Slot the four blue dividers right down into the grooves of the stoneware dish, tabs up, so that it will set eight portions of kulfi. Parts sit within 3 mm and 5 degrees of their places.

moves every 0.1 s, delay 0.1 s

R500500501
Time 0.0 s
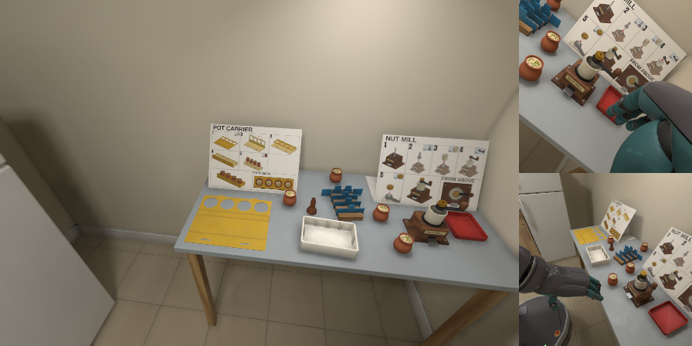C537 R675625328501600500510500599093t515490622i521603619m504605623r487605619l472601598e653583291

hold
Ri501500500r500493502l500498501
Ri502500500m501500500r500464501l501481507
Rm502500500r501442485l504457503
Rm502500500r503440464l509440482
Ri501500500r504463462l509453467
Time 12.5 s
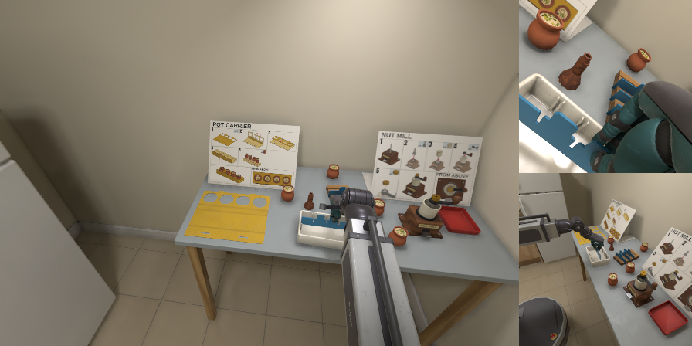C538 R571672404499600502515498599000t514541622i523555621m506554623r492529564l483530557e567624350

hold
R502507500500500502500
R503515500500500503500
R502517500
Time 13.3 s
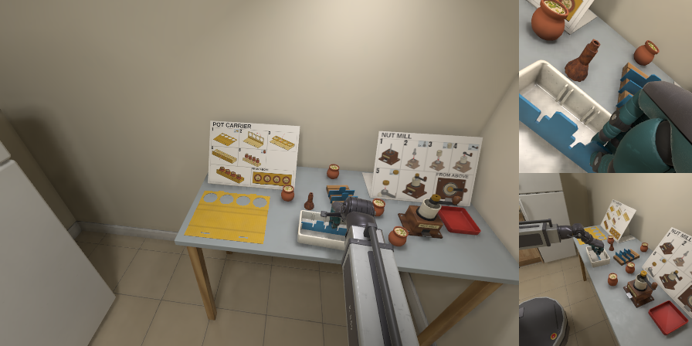C538 R572680404496600503515498599000t514541622i523555621m506554623r492529564l483530557e568630350

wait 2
Rt500509496i500497499m500494497
R500500501t500503499i500499500m500498499r500500499
Rt500499500i500501500m500501500r500499500l499500500
Rr499500500l499500500
R501500500i500501500m500501500r500501500l501500500
Rt500499500m500501500r500501500l501500500
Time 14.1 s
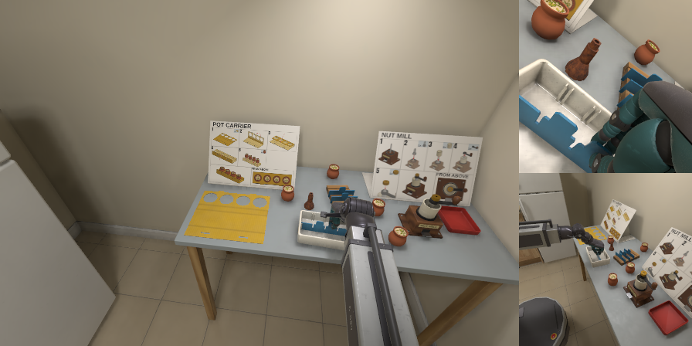C538 R572681404496600503515498599002t514539623i523556621m506555623r492529564l482530557e568631350

Rt500497500i500503501m500503500
R500497501t500492499i500507501m500507499r500500503l500500504
R501489501t500491499i500510501m500509500r500499506l500501508
R503483503i500507501r499501509l500500506
R506483506i500503500l500501509
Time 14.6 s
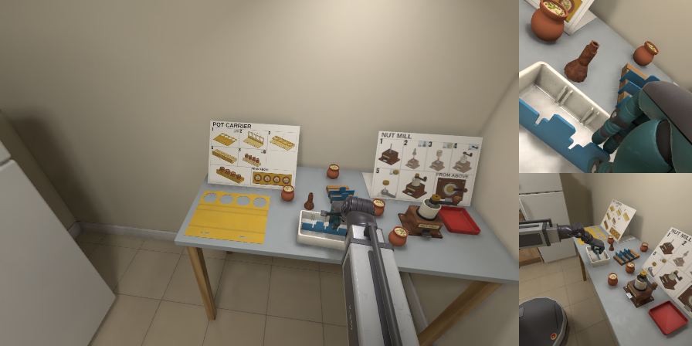C538 R572678404496600503515498599015t514532622i523563623m506562623r492529568l483530560e569629350

R510485511499499500500t501499500r499502505l500501506
R515488517499498500500r500501503l500501505
R520491522500497499500i501500500r500501503
R527494528500496499500l500501502
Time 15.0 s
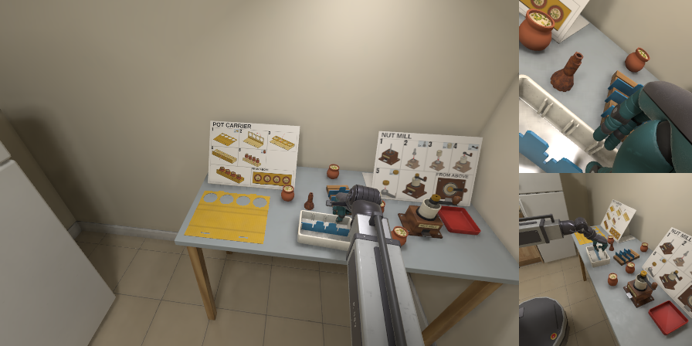C538 R576672408496600502513499599021t515529622i523566623m506565623r491531576l482531568e573623355

R532497534499495499500l500501502
R536500539499494499500
R537502540500494498500
R534504535500495499500
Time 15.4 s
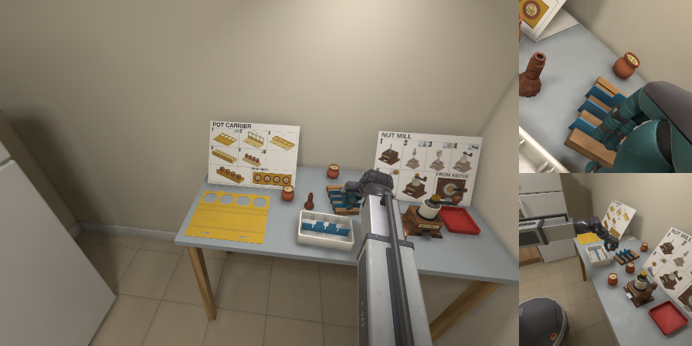C538 R590670423498600500506500600021t515529622i524566623m506565623r491531578l482532570e586622371

R526507528500496499500
R517510518500497499500
R509509510
R504504504
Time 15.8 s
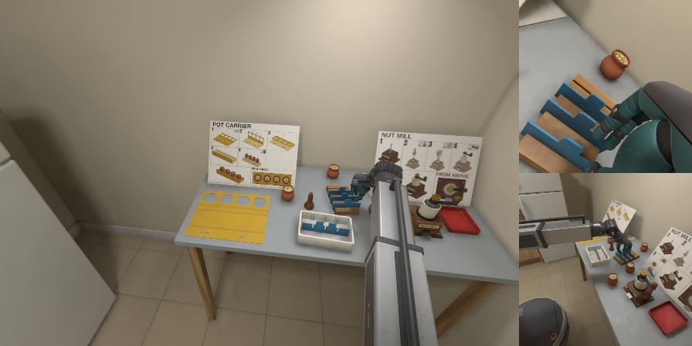C538 R601673435499600499499501600021t515529622i524566623m506565623r491531579l482532570e597624384

R501501501
hold
hold
R500511500t500502500i500497500m500496500
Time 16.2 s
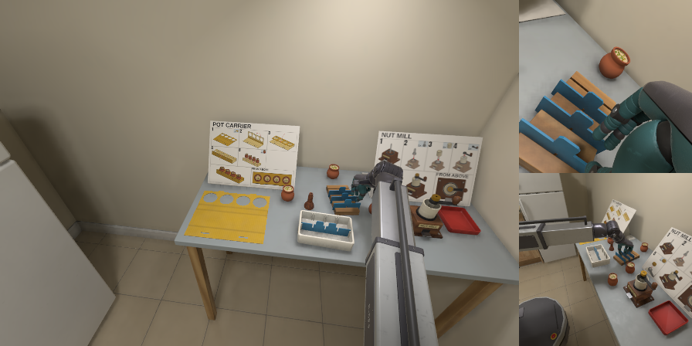C538 R602674436499600500499500600021t515529622i524566623m506565623r491531579l482532570e598625385

R501522500t500504501i500495500m500494500
R501524501t500504500i500495499
R500519501t500505500i500495499m500494500
R500513500t500505500m500494500
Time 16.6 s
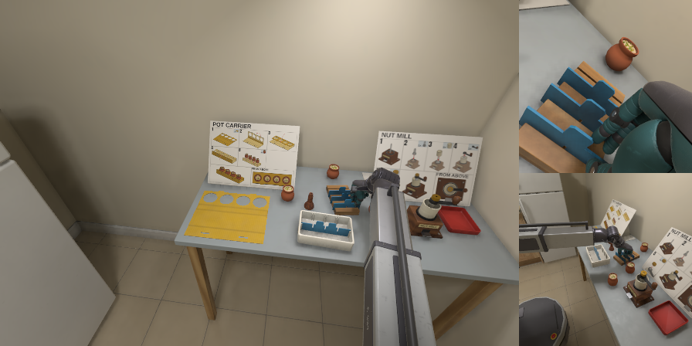C538 R603682436499600500499500600012t515533622i524561622m506560623r491531579l482532570e598631385

R500507500i500499500m500494500
R500503500t500504500m500495500
Rt500505500i500499500
Rt500501500i500496499
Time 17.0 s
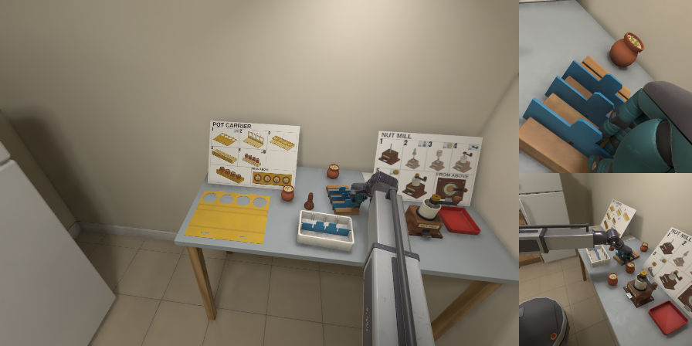C538 R603685436499600500499500600004t515537622i524559622m506553624r491531579l482532570e598634385

Ri500495498m500499499
Ri500495499
Rt500500499
Ri500505501
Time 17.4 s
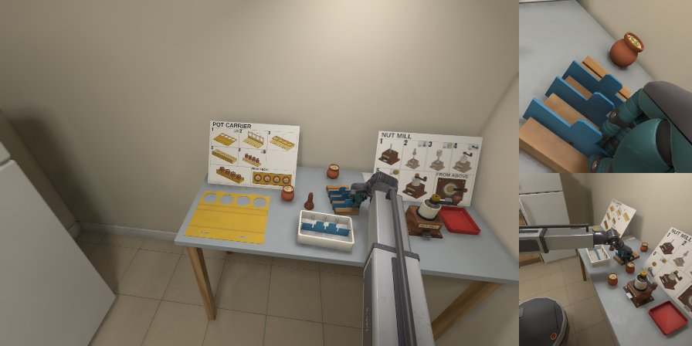C538 R603685436499600500499500600002t515537623i524554621m506553623r491531579l482532570e598634385

Ri499502501
Ri499498500
Rt500504499m500498499r500500499
Rt501509497i499495499m500496498r500499497l501500498
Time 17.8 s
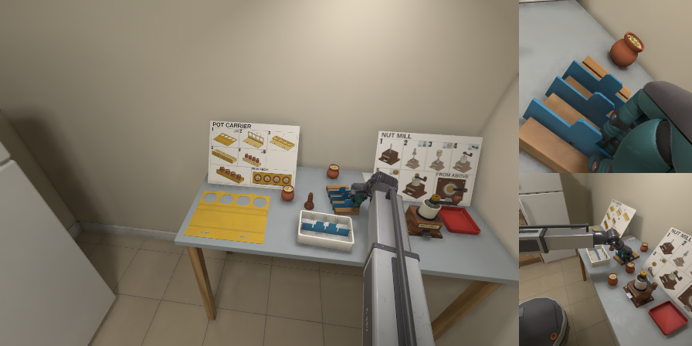C538 R603685436499600500499500600002t515536622i523554621m506553623r491531579l482532570e598634385

Rt501513495i499495498m499493497r500499496l501499496
Rr500499496
Rm499493497r500499496l501499496
Rr500499496l502500496
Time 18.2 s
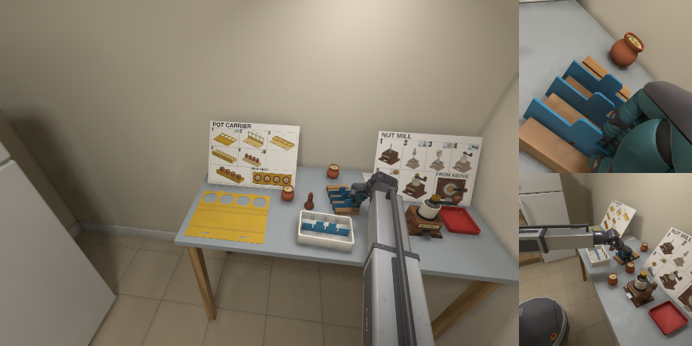C538 R603685436499600500499500600000t515539621i523553620m506552623r492530575l483531566e598634385

Rr500499496l501500496
R501492500r500499496l501500496
R501483500r500499496l500499496
R500476500r500499496
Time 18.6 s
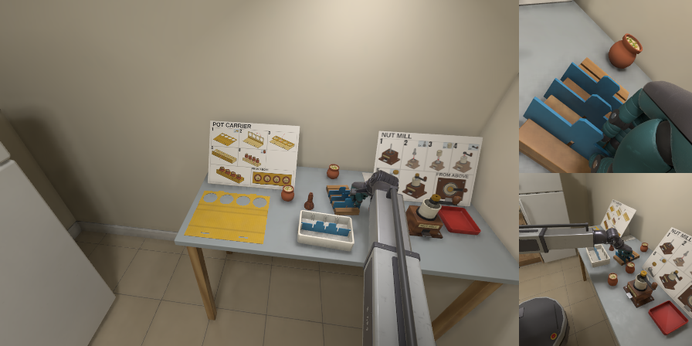C538 R603683436499600500499500600000t515539621i523553620m506552623r492529570l484531561e598633385

R499473499r500499496l500500497
R497476495i499495499r500500496
R494479491500502500500
R490483486500510499500
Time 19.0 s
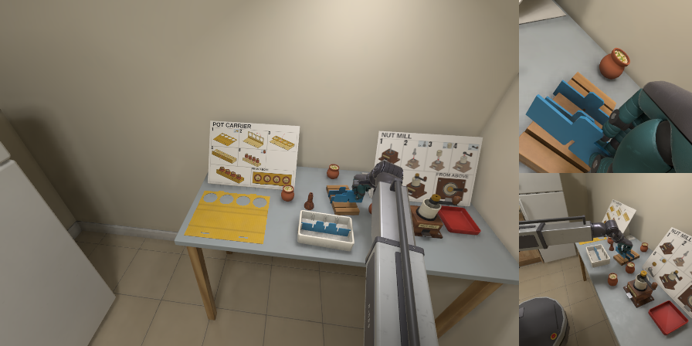C538 R602672434500600500499500600000t515539621i524553621m506552623r492528566l483531557e597624384

R487487481500520499500r500500497
R484492476499529499500
R483495474499535498500
R483497475499538498500
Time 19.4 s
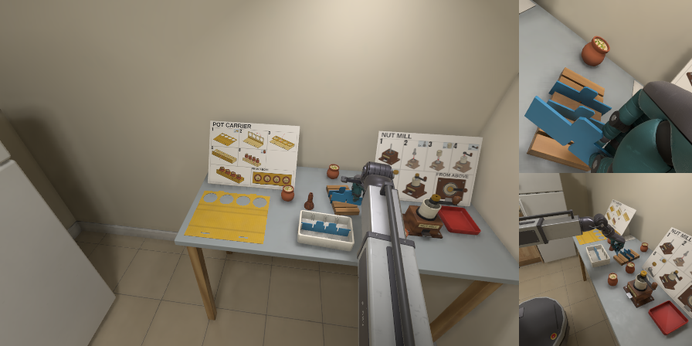C538 R595667425500600500533500594000t515539621i523552620m506552623r492528565l483531556e585619375

R484499475498539498500
R484500476498540499500
R484500477498540499500
R484500476497539499500
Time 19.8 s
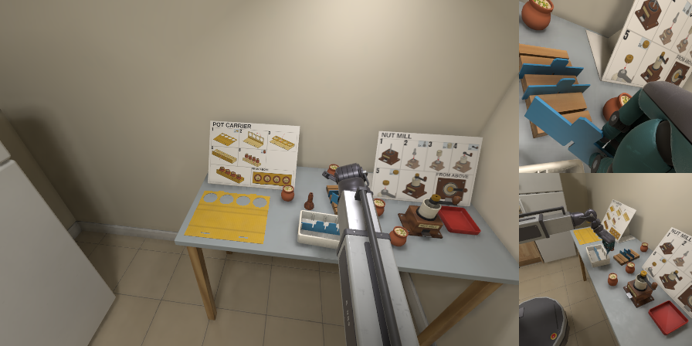C538 R588666414500600498580501559000t515539621i523552620m506552623r492528564l483531556e566618370

R484501475497539499500
R483502474497539499500
R483503474497537500500
R486505479497528500500
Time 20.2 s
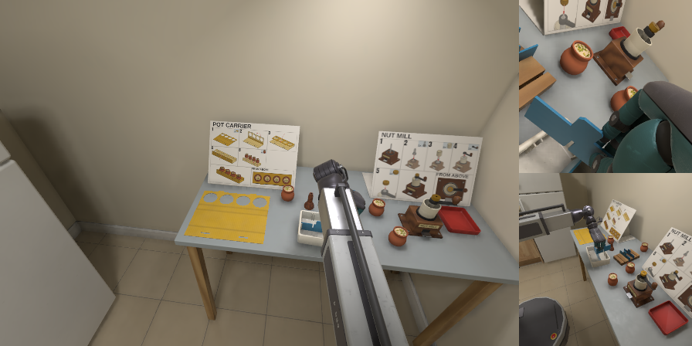C538 R581666402499600497600501505000t515539621i523552620m506552623r492528564l483531556e553618373

R490507485497518500500
R495506492498510500500
hold
hold
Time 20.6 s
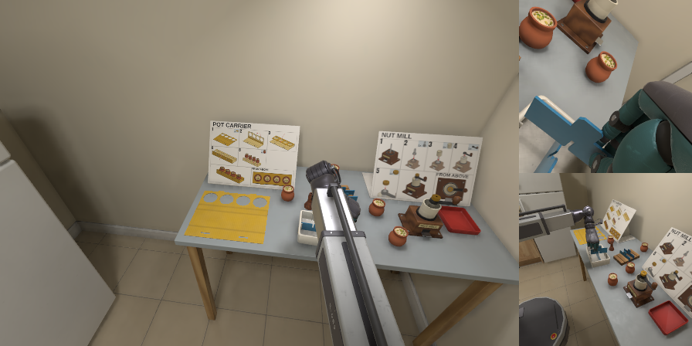C538 R577669396499600495598500480000t515539621i523552620m506552623r492528564l483531556e549620375

hold
R500508500500497500500
R499514498501496499500
R499510498501497499500
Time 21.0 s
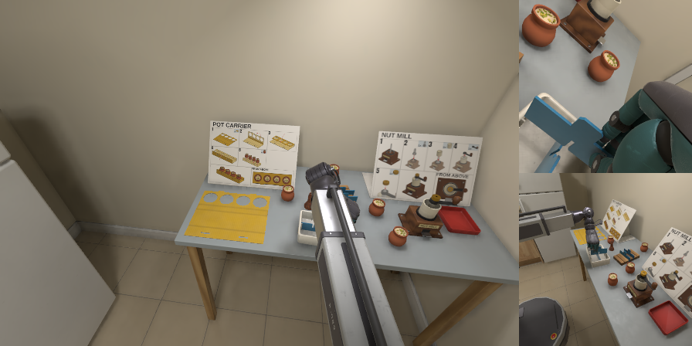C538 R577671396499600495599500483000t515539621i523552620m506552623r492528564l483531556e549621375

hold
hold
R502503501
R502506501
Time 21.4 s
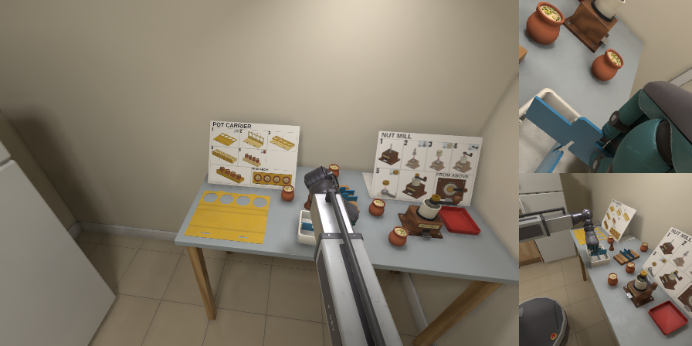C538 R576673396500600496599500485000t515539621i523552620m506552623r492528564l483531556e548624374

R501505502
R501504502
R501506501502500500500
R501509499503500500500
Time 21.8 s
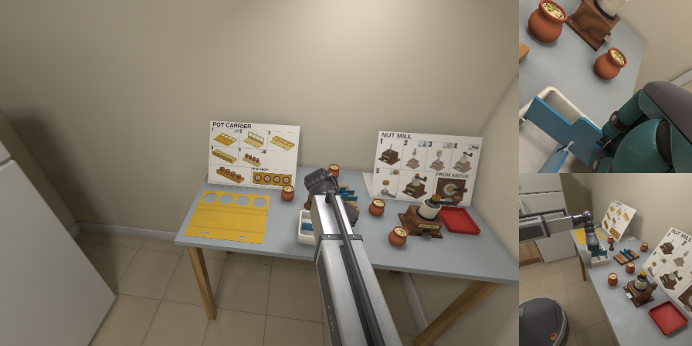C538 R577675396500600496599500485000t515538621i523552620m506552623r492528564l483531556e549625374

R500512498504500500500
R500515499505500499500
R500516499
R500516499
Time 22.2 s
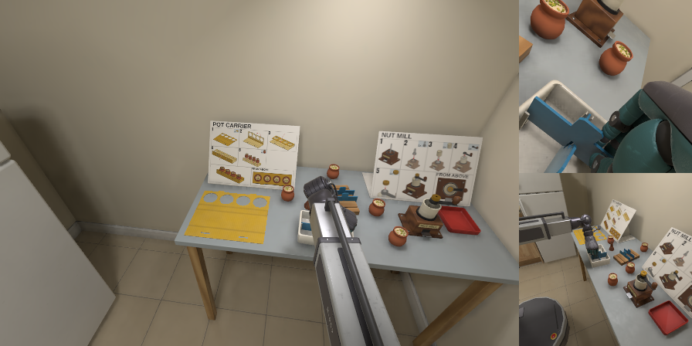C538 R577681396501600502599500485000t515538621i523552620m506552623r492528564l483531556e548630371

R501513500
R501509501
hold
R500501500
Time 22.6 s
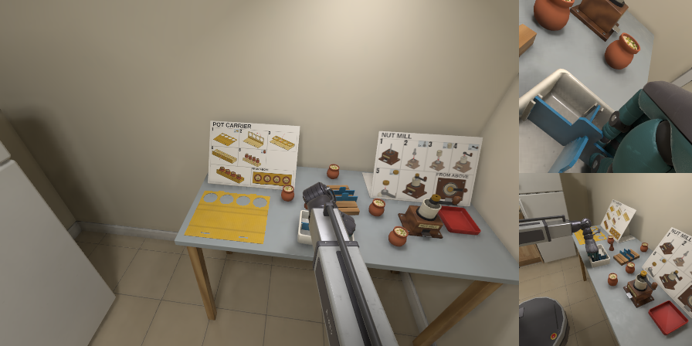C538 R577686396501600503599500485000t515538621i523552620m506552623r492528564l483531556e548635370

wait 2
R501500501t500508497m500496497
R501499501t500503499i500499499m500498499r500500499
Rt500499500i500501500m500501500r500499500
Rr499500500
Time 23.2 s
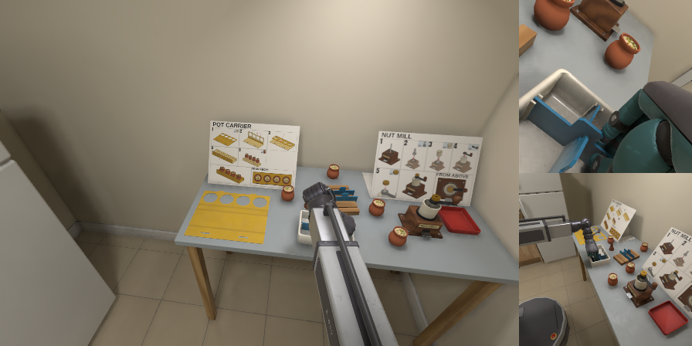C538 R577685396501600503599500485000t515537622i524552621m506552623r492528565l483531556e548635370

Ri500501500m500501500r500500499
Rt500499500i500501500m500501500r500500499
Rt500497500i500503501m500503500
R501496500t500493500i500508502m500508500r500500503l500500503
R501487500t500492500i500511502m500511500r500501506l500500508
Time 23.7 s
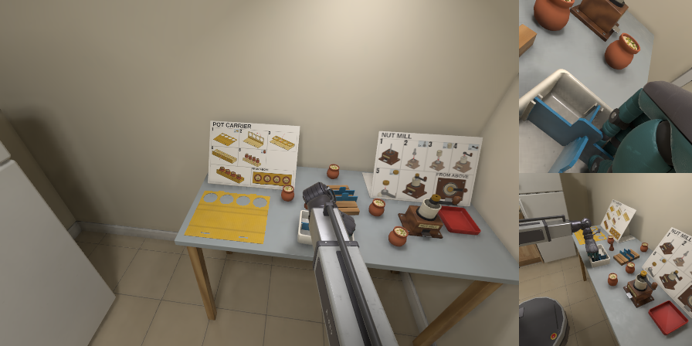C538 R577685396501600503599500485004t515535622i524555621m506554623r492528565l483531556e548635370

R501479501t500495500i500508501m500509500r500501506l500500506
R501475503r499503506l499501509
R504476508500497500500t500501500r499502505
R509480516500491500500r499502505l500501505
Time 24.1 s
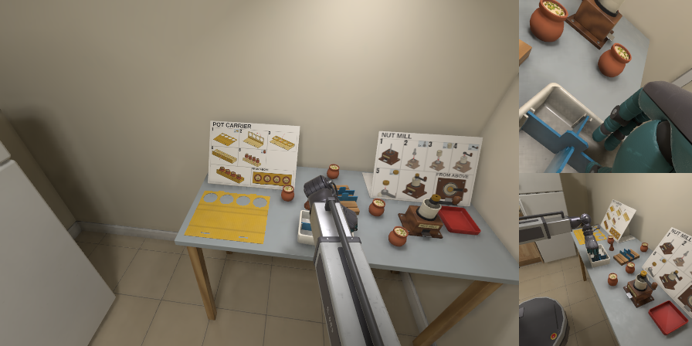C538 R577677396501600503599500485021t515529622i524565623m506565623r492529572l483531564e548628370

R514486524500482500500
R517491531500472501500l500501502
R519495536500465501500r500500501l500501502
R521498538500460500500l500501502
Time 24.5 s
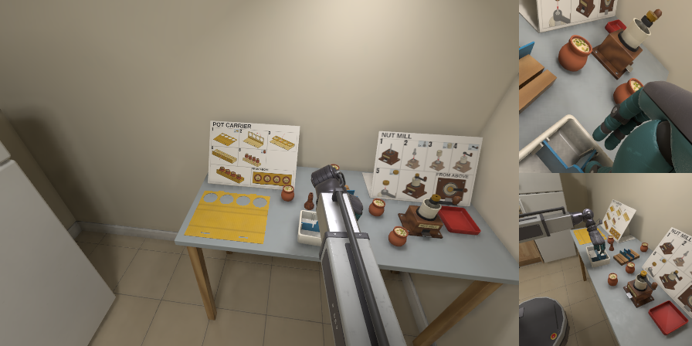C538 R582670406499600502599500511021t515530622i524565623m506566623r491531577l482532569e554622373

R520500538501458500500
R520501538501457501500
R520501537501457500500
R520501538502458500500
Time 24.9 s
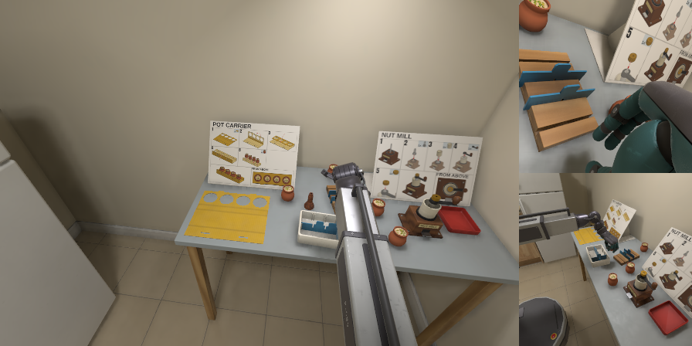C538 R590670423499600499574501567021t515530622i524565623m506566623r491531578l482532570e569621377

R520502539502459501500
R521504539501462501500
R519507534501468500500
R513510524502478500500
